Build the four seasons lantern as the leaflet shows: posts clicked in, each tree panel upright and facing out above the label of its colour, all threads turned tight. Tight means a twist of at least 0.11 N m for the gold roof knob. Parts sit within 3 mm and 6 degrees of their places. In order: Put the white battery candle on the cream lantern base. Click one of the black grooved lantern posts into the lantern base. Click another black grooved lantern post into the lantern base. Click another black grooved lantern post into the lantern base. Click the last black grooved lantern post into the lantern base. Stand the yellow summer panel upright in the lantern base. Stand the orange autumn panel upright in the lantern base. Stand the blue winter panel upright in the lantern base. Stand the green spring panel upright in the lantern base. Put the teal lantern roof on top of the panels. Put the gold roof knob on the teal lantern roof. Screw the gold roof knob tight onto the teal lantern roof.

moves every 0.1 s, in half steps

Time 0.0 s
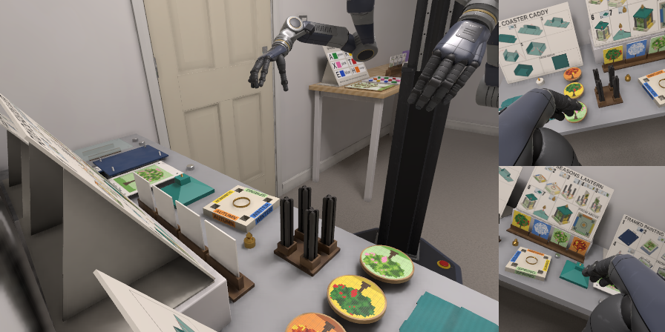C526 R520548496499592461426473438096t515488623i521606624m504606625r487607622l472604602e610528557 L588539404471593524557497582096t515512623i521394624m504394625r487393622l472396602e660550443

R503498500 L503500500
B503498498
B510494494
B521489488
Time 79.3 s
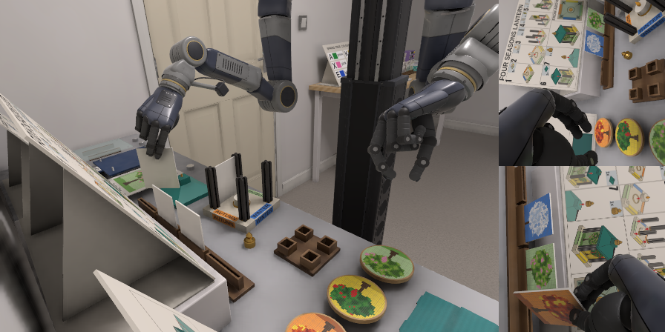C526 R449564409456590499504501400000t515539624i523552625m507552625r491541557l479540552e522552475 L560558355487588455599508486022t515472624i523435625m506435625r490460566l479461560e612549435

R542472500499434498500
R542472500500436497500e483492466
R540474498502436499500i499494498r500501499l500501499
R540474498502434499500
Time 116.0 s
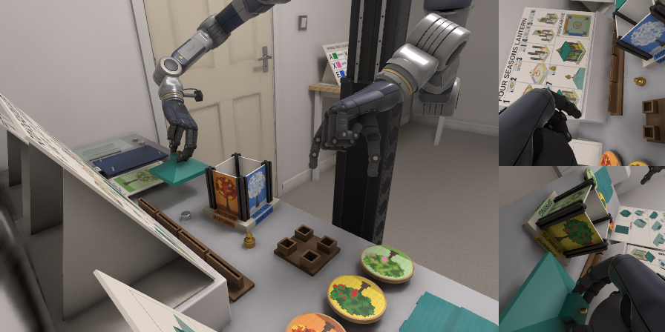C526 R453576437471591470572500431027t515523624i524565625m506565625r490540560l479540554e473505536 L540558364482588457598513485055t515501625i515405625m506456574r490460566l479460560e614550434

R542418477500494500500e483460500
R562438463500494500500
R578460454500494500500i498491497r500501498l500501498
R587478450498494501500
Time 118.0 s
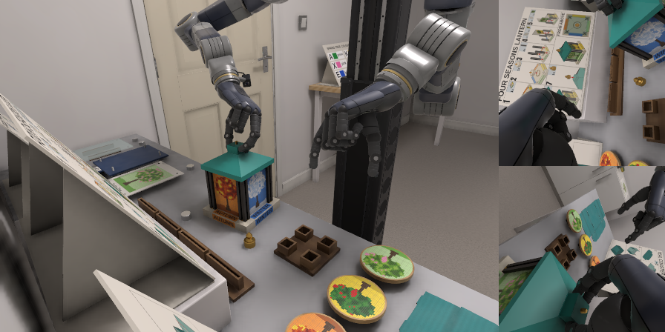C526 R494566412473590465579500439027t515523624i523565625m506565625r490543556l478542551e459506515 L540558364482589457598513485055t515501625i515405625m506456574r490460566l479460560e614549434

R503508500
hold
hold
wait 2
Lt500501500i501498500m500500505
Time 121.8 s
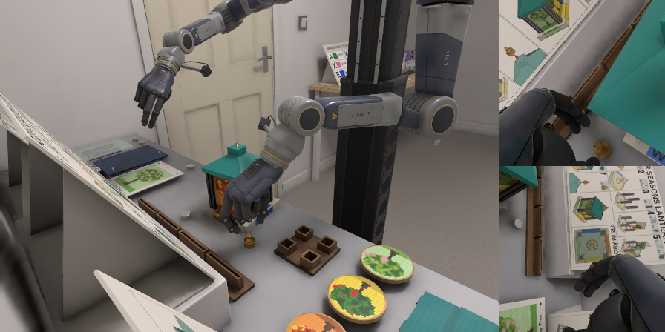C526 R434558450454588492506494400046t515516625i523577625m506577625r490540566l479539560e485496549 L498594379500600500592500539038t515480624i524427625m506427626r490460566l479461560e596553410

hold
R503498500
hold
R504498499 L504498499
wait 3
Rt500499500i500502500m500499499
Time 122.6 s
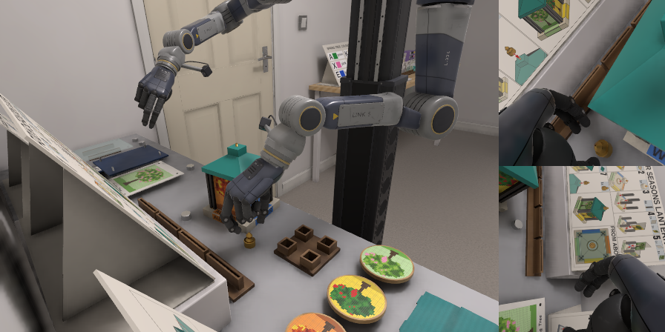C526 R435558450454588492506494400046t515516625i523577625m506577625r490540566l479539560e485496549 L499594379500600500592500539038t515480624i524427625m506427626r490460566l479461560e597553410

Rt499493501i498510502m499487493
Rt499483501i495520501m499472476
Rt500476499i495523499m499471462
Rt501479497i495517496m499481460
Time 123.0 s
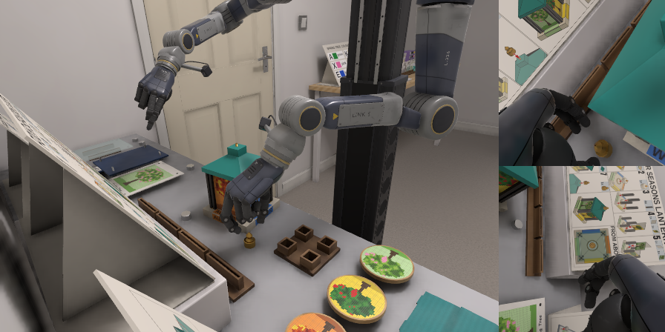C526 R435558450454588492506494400058t514500626i521594627m506552603r490540566l479539560e485496549 L498594379500600500592500539038t515480624i524427625m506427626r490460566l479461560e597553410

Ri495512496m500491476
Ri496505498
Rm501499495
Ri499500500
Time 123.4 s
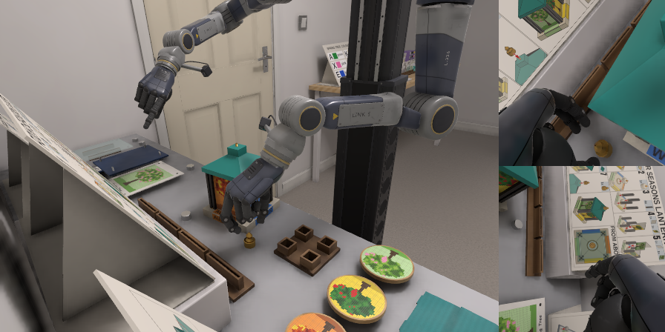C526 R435558450454588492506494400072t515488623i515606623m506543578r490540566l479539560e485496549 L498594379500600500592500539038t515480624i524427625m506427626r490460566l479461560e597553410

hold
hold
hold
L501516502500498500500t500498500i499502500m500503500
L500532500t500496500i499501500m500502499
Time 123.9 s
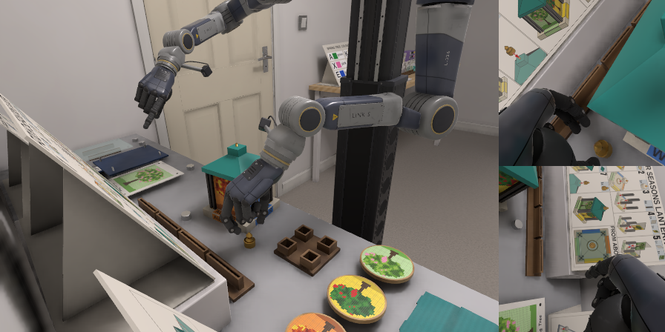C526 R435558450454588492506494400072t516487623i515606624m507543575r490540566l479539560e485496549 L498595379500600500592500539037t515479624i524427625m506427626r490460566l479461560e597553410

L503538500t500492499i499503500m500504499r500500498l500500498
L503536500t500499500i500500501m500501500r500500499l500501500
R503498500 L503534500t500495499i500503500m500504500r500500499l500500499
L503526500t500503501i500501500m500499501r500500501l500500501
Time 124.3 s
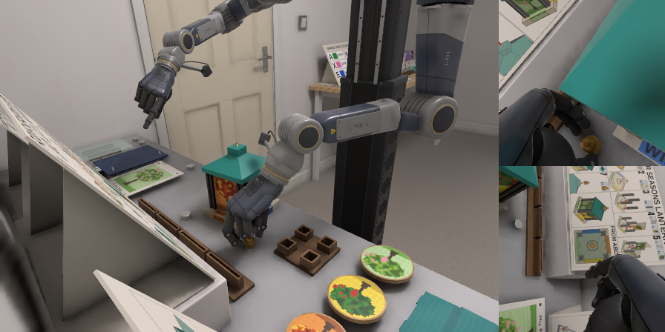C526 R435558450454588492507494400072t516487623i515606624m507543575r490540566l479539560e485496549 L498604379501600500592499540030t515475624i523429626m506430625r490460565l478461559e597553411

L503514500m500499500
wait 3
Lt500501500
hold
Rt500510502i500489502 Lt500495500i500505500m500505500
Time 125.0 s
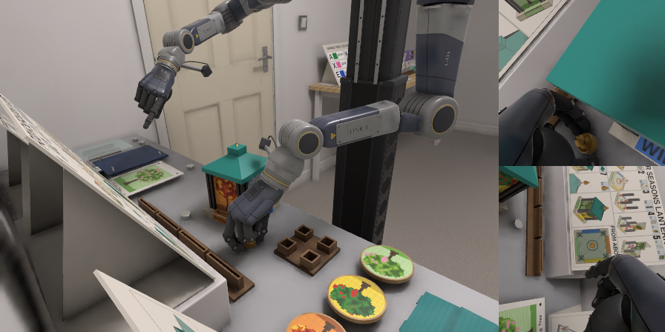C526 R435558450454588492506494400071t516488623i515605624m507543575r490540566l479539560e485496549 L498606379500600500592499540032t515477625i523430625m506429625r490460566l478461560e597553411

L502500499
L502502499t500494500m500505500
Rt499504500 Lt500494500i500505500m500505500
Ri500496500m500500499l500500499 Li500505500m500505500
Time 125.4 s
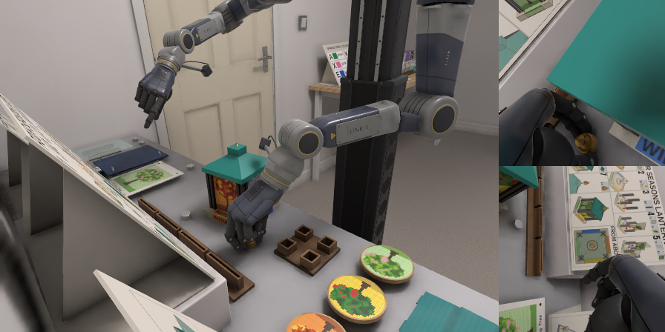C526 R435558450454588492506494400056t515498625i515595626m507543575r490540566l479539560e485496549 L498606379500600500592499540021t515472625i523436625m506436625r490460566l478461560e597553411

Rt500507501i500491501m500500497r500500498l500500498 Lt500493499i500505500m500505500
Rt500501500i500498500m500501500r499500500l501500500 Lt500495499i500501500m500501500
Ri500503500r500500501 Lt501489497i500502499m500502499r500500499l501500499
Rm500500501l500500501 Lt501484495i499505498m500504497r500500497l501500497
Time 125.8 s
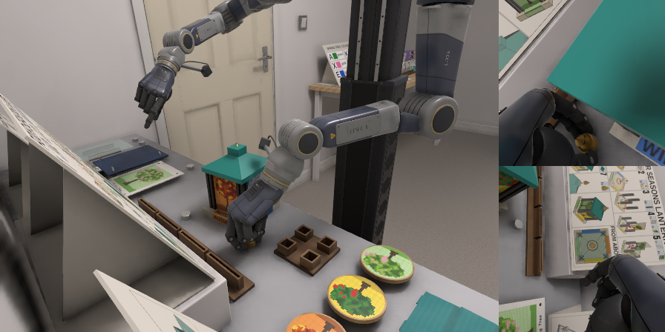C526 R435558450454588492507494400053t515500625i515592626m507544574r490540566l479539559e485496549 L498606379501600500592499540018t515471625i524437626m506437626r490460565l479461559e597553411

L503502500t501483495i499507498m500506497
L503496500i499508498m500507497r500500497
L503476500498496501500m500508497r500500497l501499498
L503450500498494501500l501499498
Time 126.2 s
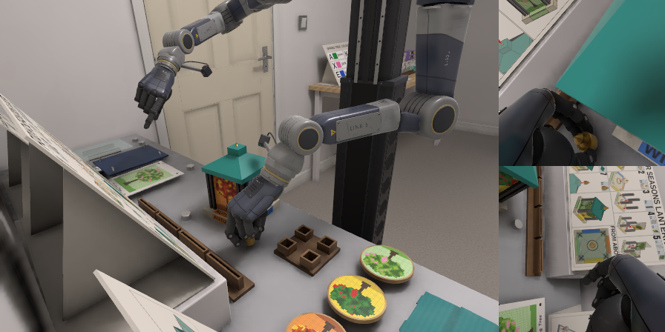C526 R435558450454588492506494400054t515500625i515594626m507543574r490540566l478539560e485496549 L498602379500600500591500541017t515469624i524438626m507437625r490460562l479460556e597553411

L503422500500490500500r500500497l501499498
L502402499500486500500r500500497l500500498
L501392502500484500500
L500392507500482500500r500499497l500500498
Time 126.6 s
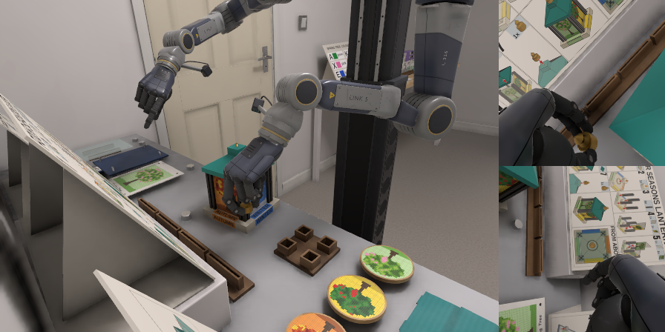C526 R435558450454588492506494400054t515500625i515594626m507543574r490540566l478539560e485496549 L498581379500600500586500551017t515469624i524438626m507437625r490460559l479460553e595553409

L499396523500482500500
L496408545502482499500
L491434573502482499500t502486496r499499499l500499499
L489456594500482500500
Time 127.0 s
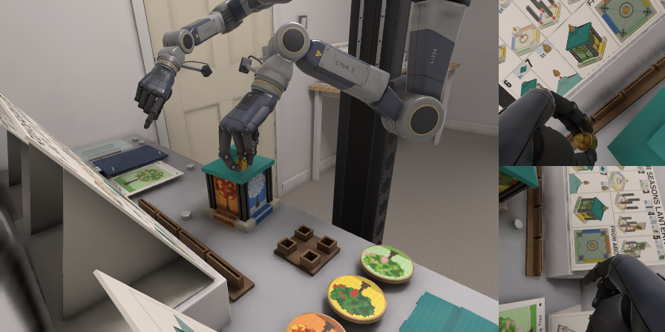C526 R435558450454588492506494400054t515500625i515594626m507543574r490540566l478539560e485496549 L497564391500600500578500562017t515469624i524438626m507437625r490459557l479459552e587552406

L489468601500482500500
L489472597500484500500i498508497r500498499l500499499
L491478576500488500500
L496484552502492499500
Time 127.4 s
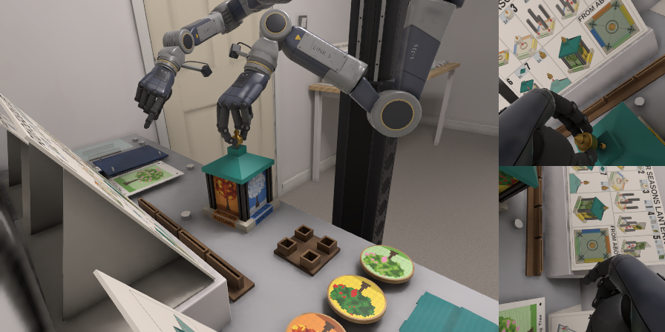C526 R435558450454588492506494400054t515500625i515594626m507543574r490540566l478539560e485496549 L494558410499600500571501571017t516470624i523438625m507437625r490457556l478458551e577550406

L500492527
hold
hold
hold
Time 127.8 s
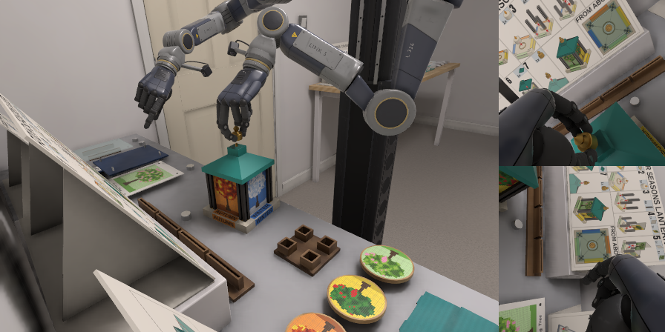C526 R435558450454588492507494400054t515500625i515594626m507543574r490540566l478539560e485496549 L494558412500600500570500571017t516470624i523438625m507438625r490457556l478458551e575549407

hold
hold
L500504500
L499508498
L502510499
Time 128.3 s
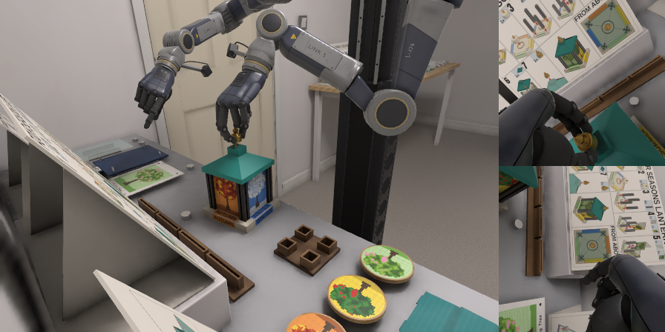C526 R435558450454588492506494400054t515500625i515594626m507543574r490540566l478539560e485496549 L494559412500600500570500571017t516470624i523438625m507438625r490457556l478458551e575549407

L503512500
L503512500
L503510500
hold
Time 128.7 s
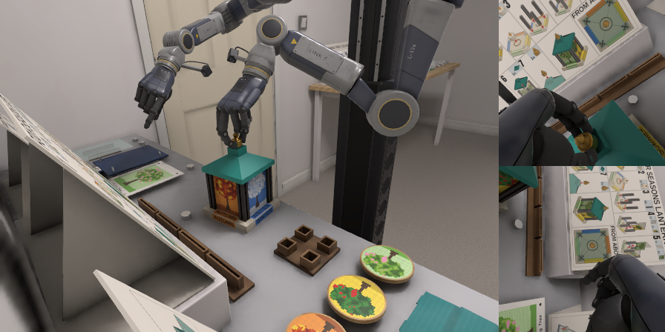C526 R435558450454588492506494400054t515500625i515594626m507543574r490540566l478539560e485496549 L494562412500600500570500571017t516470625i523438625m507438625r490457556l478458551e576550407

hold
R514498492499504488500 L503500500500528500500
R527500483497510472500 L502500499500558500500
R542500472497516458500 L502500499500574500500
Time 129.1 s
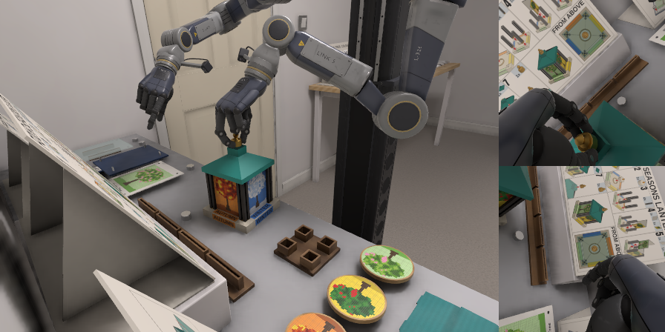C526 R439558448466594493500492400054t515500625i515594626m507543574r490540566l478539560e483496548 L493562412501600500588499548017t517470625i523438625m507438624r490457556l478458551e580551406

R553502464497522448500 L503500500500582500500
R556504462496524444500 L503502500501590502500t499485496i499507498m499506498
R556506462495524442500 L503500500501598502500
R558506464495524442500 L503500500500604500500
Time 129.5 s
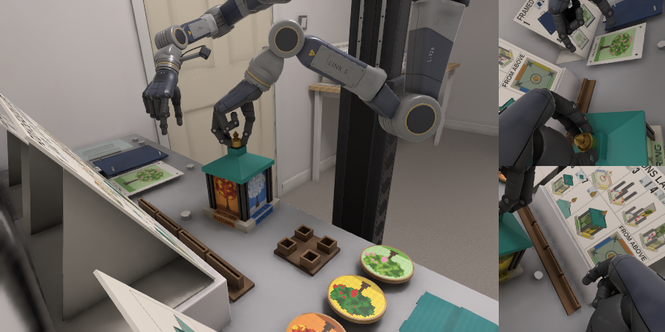C526 R452560439508599492479493402054t515500625i515594626m507543574r490540566l478539560e477499542 L493562412500600500598500480016t516470625i523438625m506438625r490457556l478458551e584551404

R558506464492524441500 L503502500500608500500
R558508464485524442500 L503502500500610500500
R558510468479524444500 L503500500500610500500
R559510470477524445500 L503500500502606499500
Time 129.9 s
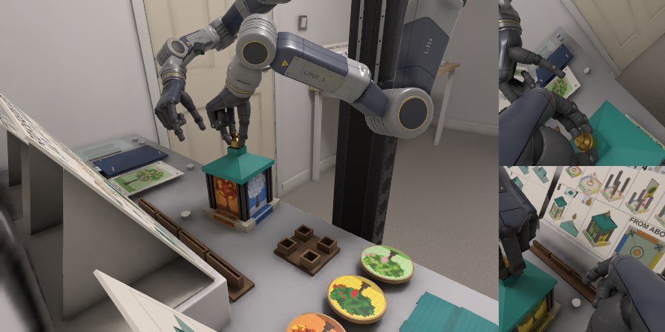C526 R466561431547585475459495409054t515500625i515594626m507543574r490540566l478539560e479509540 L493562412500600500551500414016t516470625i523438625m506438625r490457556l478458551e574546394

R560510467476524446500e532542499 L503500500502602499500
R560512467476524446500e522526499 L504500499500596500500t498485495
R558518471478524449500e526530499 L504500499500588500500
R547528476482518461500e531538492 L503500500499578498500
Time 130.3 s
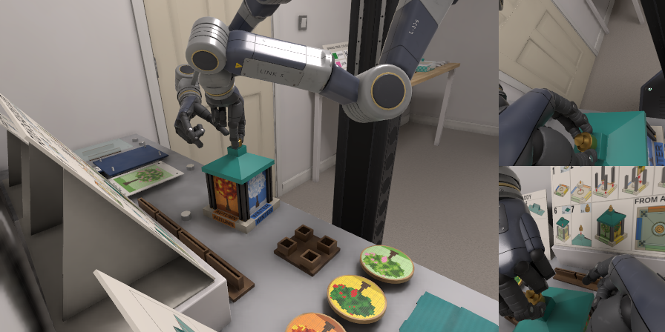C526 R479564422568555452442500418054t515500625i515594626m507543574r490540566l478539560e486517539 L493562412500600500484500401016t515470624i523438625m505438625r490457556l478458551e559535386

R536534479485512476500e527538486 L503500500499566498500e451450483
R534528478492506489500e507522485 L503500500500538500500
R530520481e488506487
R521518488e486500491
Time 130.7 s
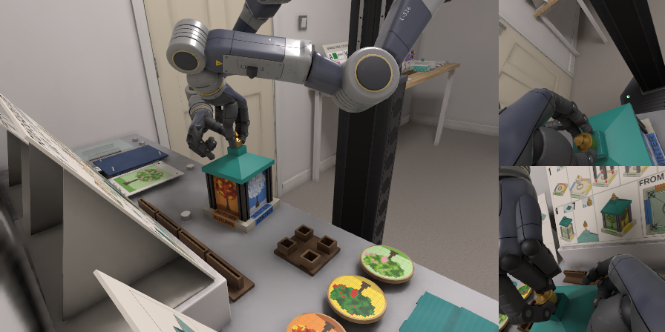C526 R486570418570547446439500421054t515500625i515594626m507543574r490540566l478539560e488523537 L493562412500600500461500408016t515470624i523438625m505438625r490457556l478458551e552528384

R509518496e493502493
R504516499e495504494
R504512499e495502494
R503508500
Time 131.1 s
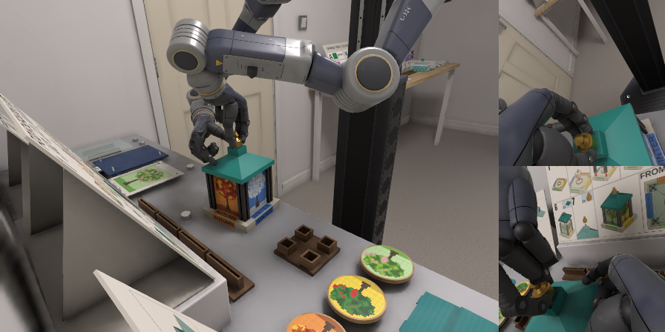C526 R486573417570547446439500421055t517499625i516594626m507543574r490540566l478539560e487523535 L493562412500600500461500408016t515470624i523438625m505438625r490457556l478458551e552529384

Rt499503500i500497500r500500499
Rt498509501i499491501m500500498r500500497l501500498
Rt498514501i499486501m500500497
Rt498511501i499490501m500500497r500500497l501501497 Lt499489497i499505498m500505498
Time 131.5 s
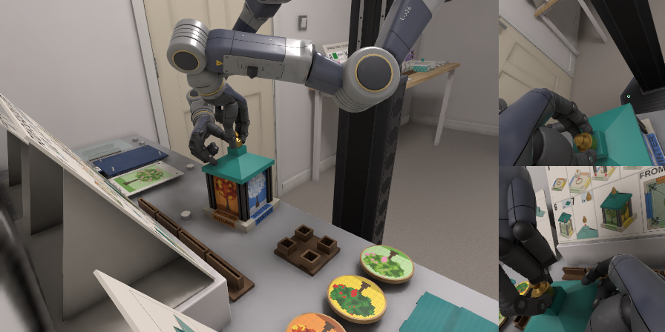C526 R486573417570547446439500421052t518501625i516592626m507543572r490540564l479539558e487523535 L493562412500600500462500408016t515470624i523438625m505438625r490457556l478458551e552528384

Rt497508500i499492500m500500497r500500497 L502498499t500496499i500502499m500502499e499494491
Rt497507500i499493500m500500497r500500497l501500497 Lt500501500i500499500m500499500e499492488
Rt497506500i499494500m500500497r500500497l500500498 Lt500502500i500498500m500498500
Rt497505500i499496500m500500497r500500497l500500498 L503498500500496500500t500503500i500497500m500497500
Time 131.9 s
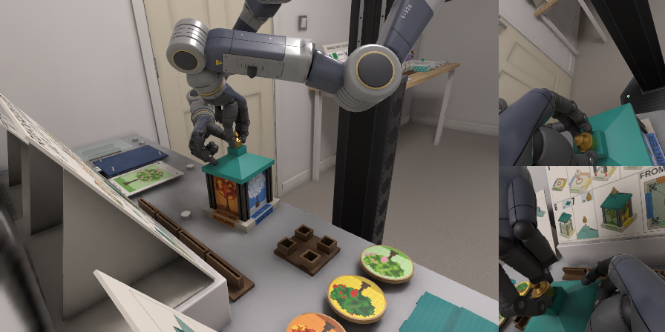C526 R486573417570547446439500421052t518501625i516592626m507543568r490540560l479540555e487523535 L493562412500600500462500408021t515472624i523436625m505436625r490457556l478458551e552528383

Rt497503500i499497500m500500497r500501498 L503498500500474500500t500504500i500496500m500496500e520512490
Rt497502500i499498500m500501499l500501499 L503498500500448500500t500506500i500493500m500493500r500502504l500502504
Rt497501500i499499500m500500501r499501501l500500501 L503498500500428500500r500501504l500501503
Rm500500503r499500503l500500502 L503498500500418500500m501497500r500502507l501502506
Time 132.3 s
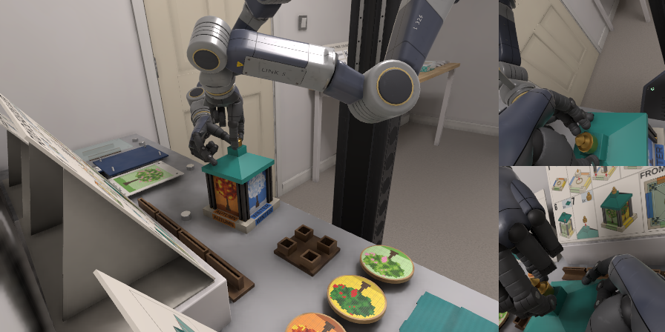C526 R486573417570547446439500421053t518500624i516593625m507544567r490541560l479540554e487523535 L493562412501600500504500400033t515477624i523429625m506429625r490458559l478459554e560534382

R503502500t497501500i499499500m500500504l500499503 L503500500500410500500t500501500r500500504l500500503
Ri499500500r500500503 L503500500500402500500r500500504l500500503
Rt497500500m500500503 L503498500498396501500r500500502l500500502
Rr500500502l501500501 L503498500498392501500r500500502
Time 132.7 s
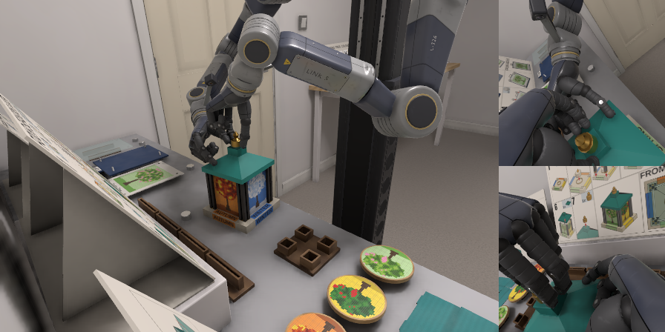C526 R486573417570547446439500421054t518500624i516594625m507544571r490541563l478539557e487523535 L493562412501600500572499431034t515478624i523429625m506429625r490459564l478460558e575545390

Rl501500501 L503498500500392500500
Rm500500501 L503498500500392500500r500501501l501500501
Rr500500501l500500501 L503500500498394501500r500501501
L501500502498400501500l501501501
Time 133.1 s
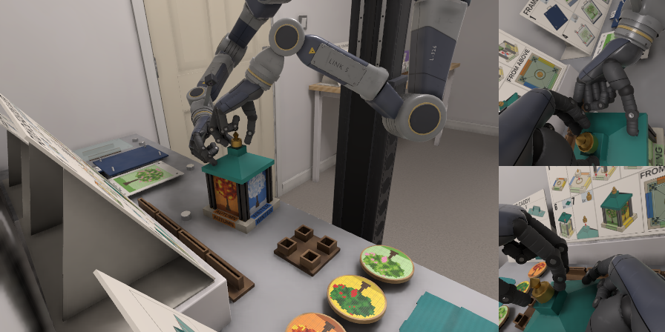C526 R486573417570547446439500421054t518500624i516594625m507544572r490541564l479539558e487523535 L493561412500600501600500505034t515478624i523429625m506429625r490460565l479460559e585551401

L501500502498406501500r500500501
L501500502499414498500
Rm500500501 L501500502499424498500
L503498500497436500500
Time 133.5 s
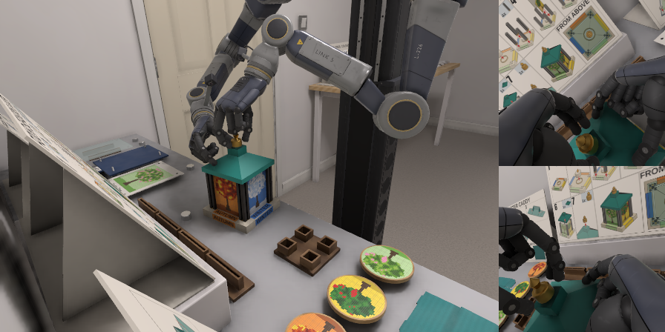C526 R486573417570547446439500421054t518500624i516594625m507544573r490541565l478539558e487523535 L493561412499600500578500563034t515478624i523429625m506429625r490460566l479461560e579550403

L503498500499462498500
L503500500500486500500
L503500500500498500500
hold
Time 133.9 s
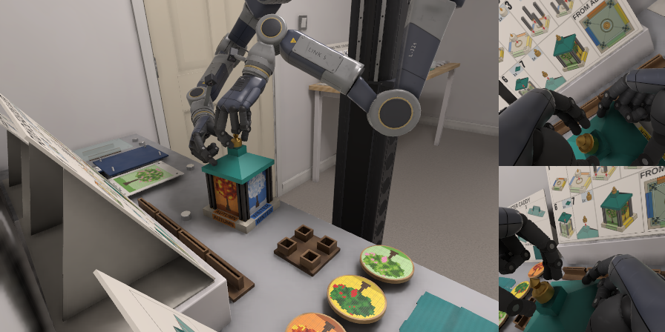C526 R486573417570547446439500421054t518500624i516594625m507544573r490541565l478539558e487523535 L493561412500600500570500571034t515478624i523429625m506429625r490460566l479461560e575549404

Lt500495500i500503500m500503500
Li500504500m500504500
L502502499t500495500i500504500
Lt500495500i500504500m500504500
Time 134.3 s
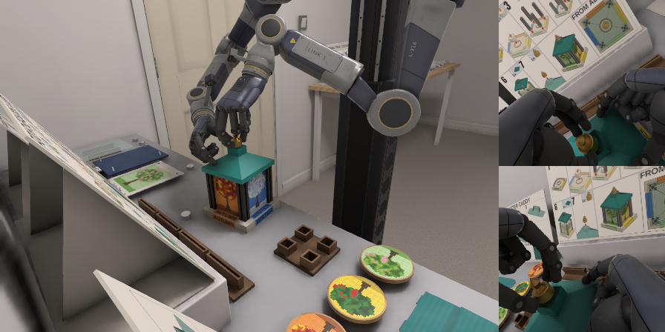C526 R486573417570547446439500421054t518500624i516594625m507544573r490541565l478539558e487523535 L493562412500600500571500571025t515473625i523433625m506433625r490460566l479461560e575549404

Lt500495500i500504500m500504500
Lt500500499i500504500m500504500
Lt500501499i500504500m500504500
Li500504500m500504500
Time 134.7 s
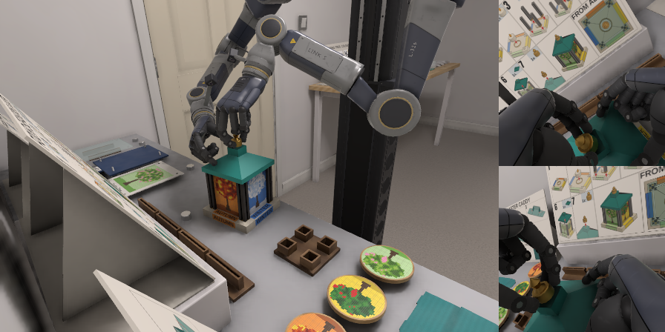C526 R486573417570547446439500421054t518500624i516594625m507544573r490541565l478539558e487523535 L493562412500600500571500571021t515473624i524437625m506437625r490460566l479461560e575549404

L503500500500504500500i500504500m500504500
L503500500500528500500i500499500m499500500
L504500502500554500500t501493499i500502499m500502499r500500499l500500499
L504500502500572500500t501486497i499505498m500504498r500500497l500500497
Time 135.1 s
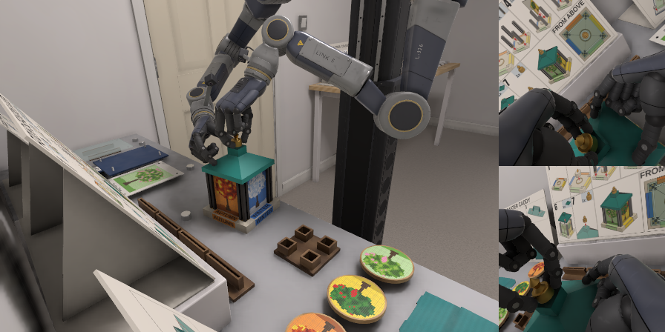C526 R486573417570547446439500421054t518499624i516594625m507544573r490541565l478539558e487523535 L493562412501600500587500548019t515472624i524438625m506439625r490460566l479461559e579550403

L503500500500582500500t501483496i499509497m500507497
L503500500501592502500t500487496r500500497
L503498500501598502500t500487496r500500497l501499497
L503498500500604500500
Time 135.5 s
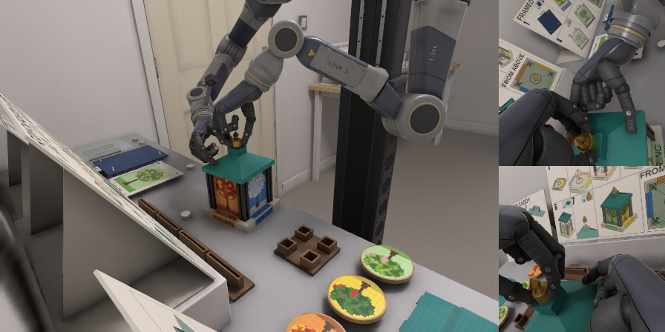C526 R486573417570547446439500421054t518499624i516594625m507544573r490541565l478539558e487523535 L493562412500600500598500480016t516470624i524439625m506439625r490460562l479460555e585551401

L503498500500608500500m500507497r500500497
L503498500501610502500r500500497l500500498
L503498500502610499500
L503498500502606499500r500499497l500500498
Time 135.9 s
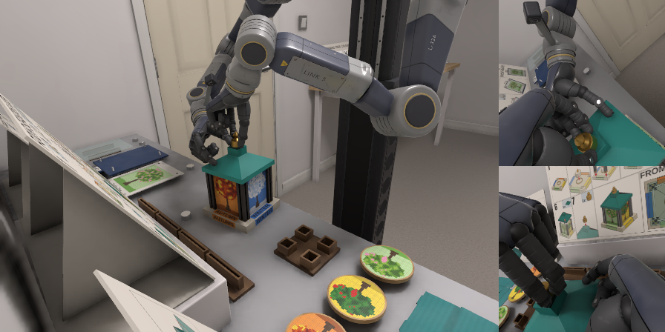C526 R486573417570547446439500421054t518499624i516594625m507544573r490541565l478539558e487523535 L493562412500600500551500414016t516470624i524439625m506439625r490460559l479460553e574545389

L503498500500602500500
L504498499500596500500
L504498499500588500500r499499499l500499499
L503498500500578500500
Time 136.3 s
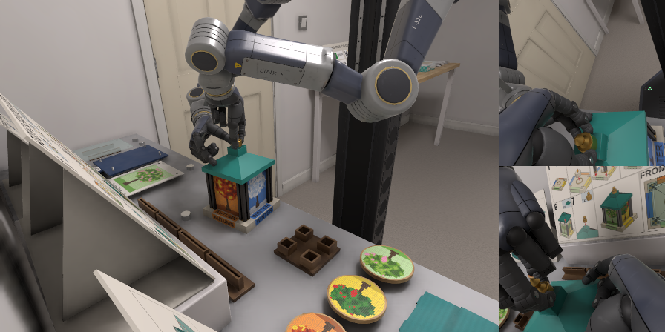C526 R486573417570547446439500421054t518500624i516594625m507544573r490541565l478539558e487523535 L493562412500600500484500401016t516470624i524439625m506439624r490459557l479459552e559533382

L503498500499564498500
L504496499499538498500r500498499l500499499
hold
hold
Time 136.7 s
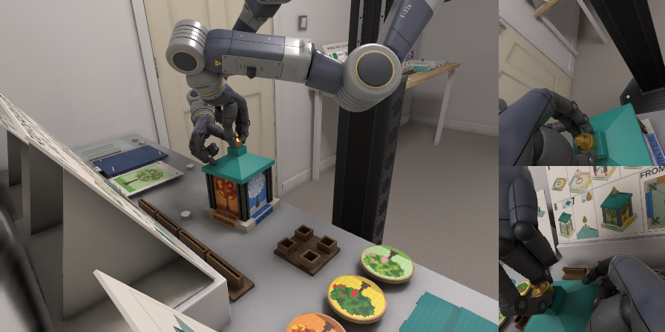C526 R486573417570547446439500421054t518500624i516594625m507544573r490541565l478539558e487523535 L493562412501600500461500408016t516470624i524439625m506439625r490457556l478458551e552527382

hold
L503498500
Lt500493498i499504499m500503499
L503498500t501500500i500500501m500500501
L503500500t500501500i500498500m500498500
Lt500502500i500497500m500497500
L503500500500486500500t500503499i500496499m500496499
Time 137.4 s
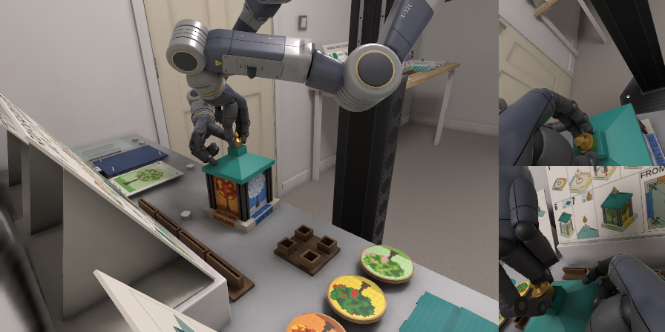C526 R486573417570547446439500421054t518500624i516594625m507544573r490541565l478539558e487523535 L493562412501600500463500407021t516473624i524436625m506437625r490457556l478458550e552527382

L503500500500460500500t500506500i500493500m500492500r500501502l500501501
L502500499498436501500i500494500r500504504l501502505
L503498500500422503500t499503501r500501505l500501504
L503498500501414502500i499498500r500501503l501502504
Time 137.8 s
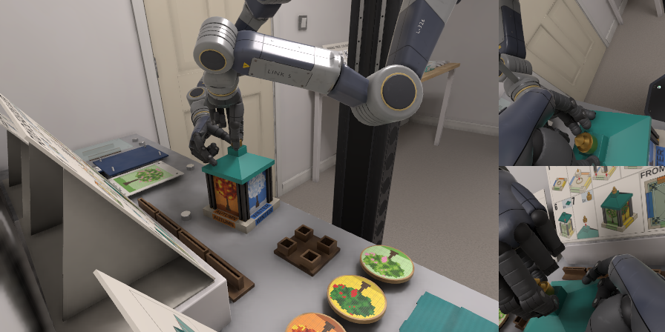C526 R486573417570547446439500421054t518500624i516594625m507544573r490541565l478539558e487523535 L493562412500600500513500401033t515478624i524430625m506430625r490459560l478460555e562536383

L503498500500406500500m500499500r500499504l500501504
L503498500500398500500l501501504
L503498500500394500500r500499503
L503498500500392500500r500500502
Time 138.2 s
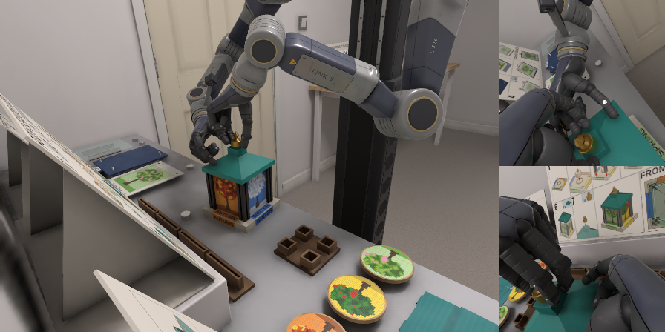C526 R486573417570547446439500421054t518500624i516594625m507544573r490541565l478539558e487523535 L493562412501600500579500439034t515478624i523429625m506429625r490458564l479461559e577546392

L503498500500392500500l500500501
L501498502498394501500r500501501
L501498502498396501500r500501501
L501498502500402500500
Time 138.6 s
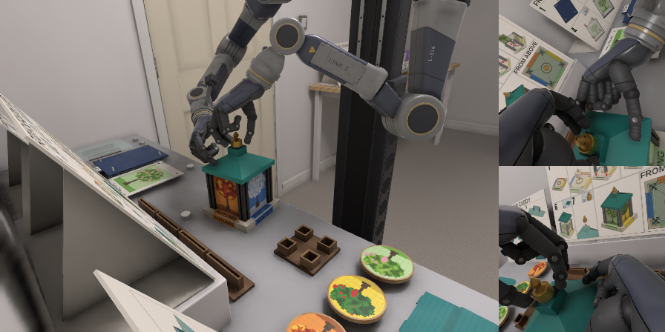C526 R486573417570547446439500421054t518500624i516594625m507544573r490541565l478539558e487523535 L493561412500600501599500515034t515478624i523429625m506429625r490460565l479461559e585551402

L503500500499410498500
L503500500497418500500r500500501
L501500502497428500500
L501498502499448498500
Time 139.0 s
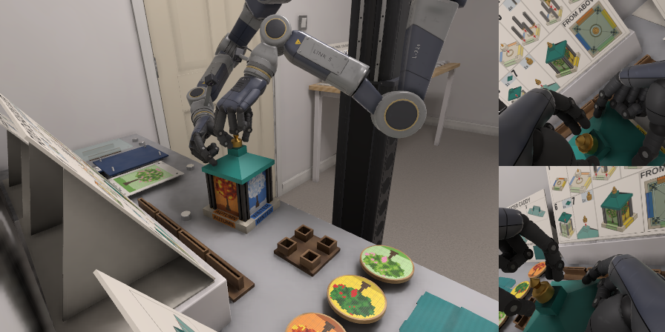C526 R486573417570547446439500421054t518500624i516594625m507544573r490541565l478539558e487523535 L493561412499600500574500567034t515478624i523429625m506429625r490460566l479461559e578550404

L501498502500476500500
L503500500
hold
hold
Lt500495500i500504500m500504500
